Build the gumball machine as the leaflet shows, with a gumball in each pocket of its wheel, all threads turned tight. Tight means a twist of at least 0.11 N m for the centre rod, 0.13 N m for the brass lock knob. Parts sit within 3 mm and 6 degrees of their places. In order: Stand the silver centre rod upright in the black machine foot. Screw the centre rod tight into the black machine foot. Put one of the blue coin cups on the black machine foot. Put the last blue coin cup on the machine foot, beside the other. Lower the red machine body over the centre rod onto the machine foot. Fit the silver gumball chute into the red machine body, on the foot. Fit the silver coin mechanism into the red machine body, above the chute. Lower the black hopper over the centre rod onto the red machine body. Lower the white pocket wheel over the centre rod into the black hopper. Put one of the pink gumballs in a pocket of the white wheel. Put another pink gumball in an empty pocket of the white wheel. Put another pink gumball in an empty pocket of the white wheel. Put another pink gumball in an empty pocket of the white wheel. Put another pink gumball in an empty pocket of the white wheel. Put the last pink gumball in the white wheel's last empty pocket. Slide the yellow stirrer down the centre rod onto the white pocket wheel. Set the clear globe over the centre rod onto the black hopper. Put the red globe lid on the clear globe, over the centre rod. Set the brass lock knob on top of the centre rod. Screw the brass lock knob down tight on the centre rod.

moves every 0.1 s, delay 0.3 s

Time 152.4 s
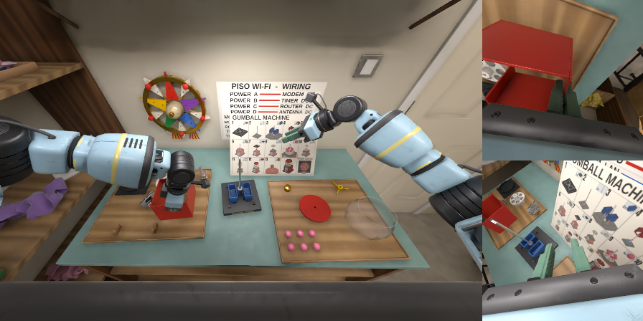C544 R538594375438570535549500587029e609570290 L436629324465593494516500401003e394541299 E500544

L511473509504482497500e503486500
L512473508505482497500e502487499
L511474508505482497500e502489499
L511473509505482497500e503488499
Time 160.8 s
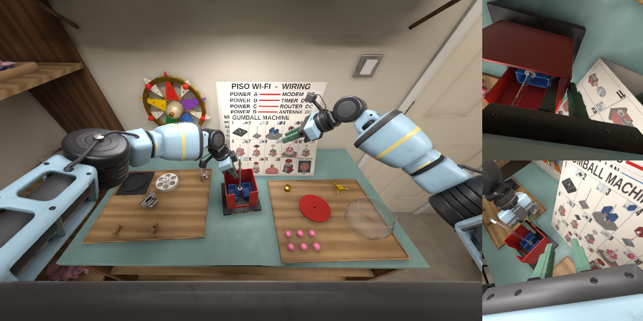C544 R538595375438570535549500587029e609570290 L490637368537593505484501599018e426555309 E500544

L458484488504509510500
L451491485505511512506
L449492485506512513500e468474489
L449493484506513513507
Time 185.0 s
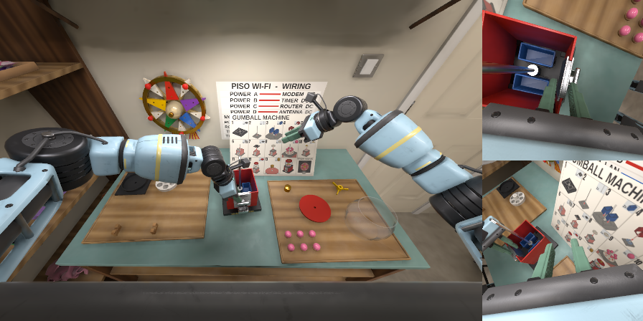C544 R538594375438570535549500587029e609570290 L493634337534594506518500402022e410554306 E500544

L496476500500499500503
L485475503501496500500
L472483506501492500508
L461493510502487500500e470489488
L453502512503483501506e468492485
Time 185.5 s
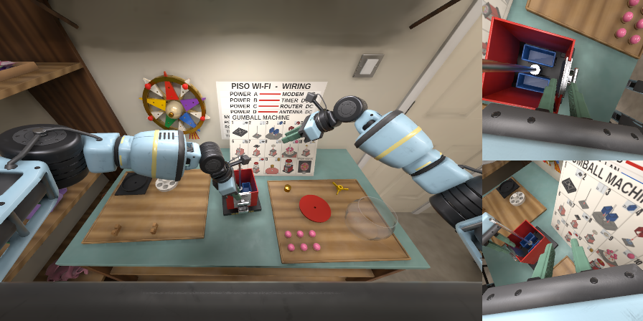C544 R538594375438570535549500587029e609570290 L492628338534594507519500402025e406549305 E500544

L449506513503482501500e467497483
L449507513503482500505e468499481
L449507514503482500500
L448506514503482501505
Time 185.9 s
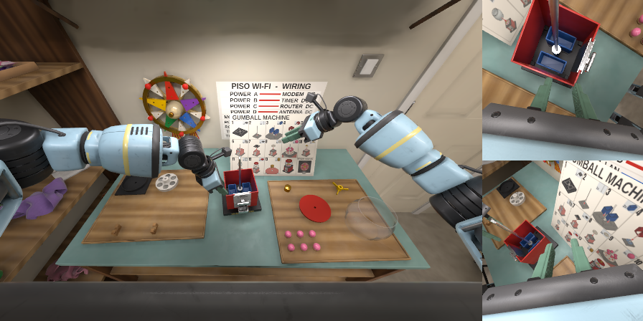C544 R538594375438570535549500587029e609570290 L474626342531594517540504408037e392546298 E500544

L448507513503483500500
L448507513504483500505e476503479
L449507513504482499500e478502480
L449506513504482498504e480504480
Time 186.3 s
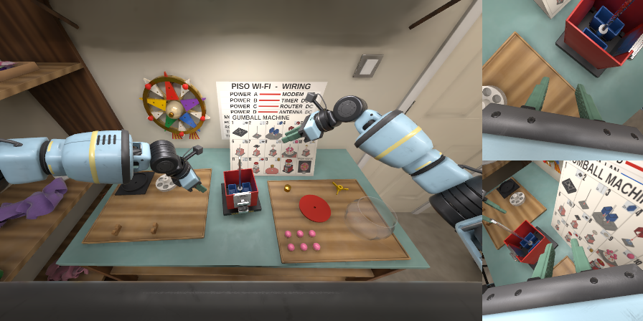C544 R538594375438570535549500587029e609570290 L451629348524593529563508423047e379548289 E500544

L448507513504483498500e480506479
L448505514506483497503e482506478
L449507513506483496500e484507479
L449504514506484496503e487506481
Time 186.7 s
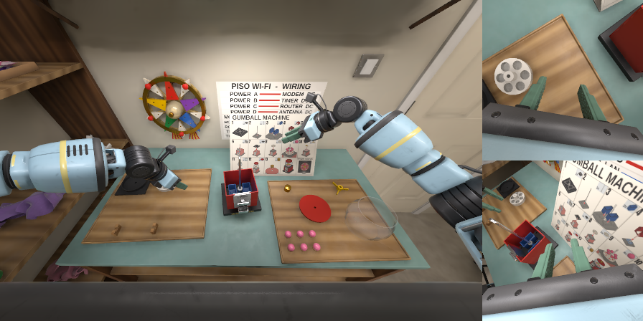C544 R538594375438570535549500587029e609570290 L426631354516590541583510445056e370549280 E500544

L449506513506484496500e489507483
L449505513507484495504e490507484
L449507512507484495500e492507487
L449506513507484495500
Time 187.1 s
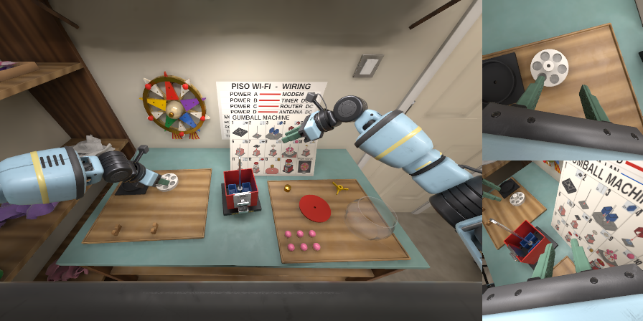C544 R538594375438570535549500587029e609570290 L406634359511585551593509465062e364552272 E500544

L451505513506484495500
L454504511506485496503
L466503508505489497500
L479502505503494498500
